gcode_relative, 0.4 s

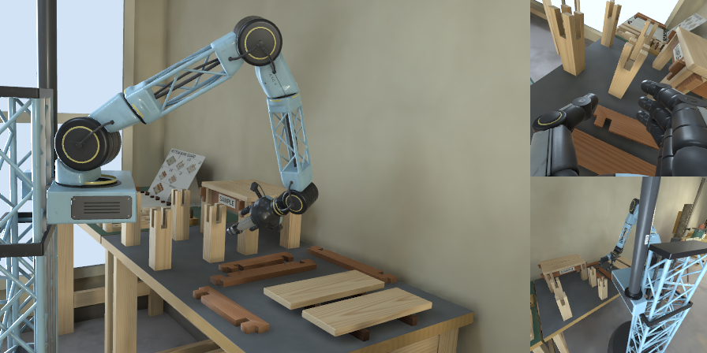R 525 190 163, -42 77 -48, 78 58 24, 68, tips 0 -47 176, 30 45 178, 0 45 178, -30 45 178. Base. Camera 106 -1370 565, 30 94 -15, 95 -29 5

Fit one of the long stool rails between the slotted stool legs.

G91 G1 X26.0 Y-21.5 Z10.4 A-8.7 B-13.3 C15.0 S68.6
